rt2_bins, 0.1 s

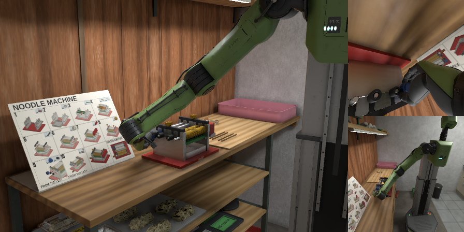R 58 -644 103, -99 -4 10, -5 -64 -77, 24, tips 18 28 123, 24 66 124, 6 69 124, -10 43 56. Base. Camera 1084 138 469, -81 -54 -22, -55 83 0

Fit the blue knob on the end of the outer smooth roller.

0 128 128 128 128 128 128 230 128 128 128 128 128 128 128 128 128 128 128 128 128 128 128
